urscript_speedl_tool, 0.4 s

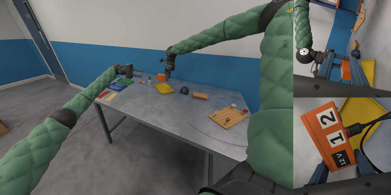R 185 341 803, -3 100 0, 45 1 89, 52. L -47 274 735, 96 7 -27, -7 100 0, 34. Camera 476, 0 56 83, 100 0 0

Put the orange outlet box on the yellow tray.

speedl(in_tool([-0.003, 0.089, 0.173, -0.02, 0.00, 0.39]), a=5) # right
rq_move(158) # right
speedl(in_tool([0.004, -0.001, -0.015, 0.00, 0.00, 0.00]), a=5) # left
rq_move(175) # left
